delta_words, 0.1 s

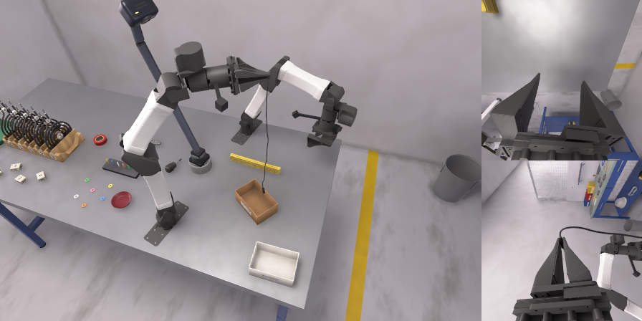R 41 439 658, 99 -7 9, 9 97 -22, 7. L 267 946 936, -1 100 -1, 55 1 83, 75. Camera 1056, -3 75 66, 100 5 0

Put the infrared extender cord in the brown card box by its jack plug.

R left 9 down 9 away 28 tipnear 1 ccw 4 tipleft 2 close 7
